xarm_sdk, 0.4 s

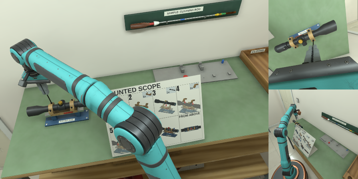R 627 551 1037, 0 -1 -100, 17 99 -1, 4. Base. Camera -147 204 1757, 70 -6 -72, -15 -99 -7
arm.set_servo_cartesian([626.6, 551.2, 1037.0, -179.6, -0.1, 170.4])
arm.set_gripper_position(28)
base.move(0.0, 0.0, 0.0)

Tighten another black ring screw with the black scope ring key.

arm.set_servo_cartesian([626.7, 551.0, 1037.0, -179.9, -0.1, 231.4])
arm.set_gripper_position(34)
base.move(0.0, -0.3, 0.0)
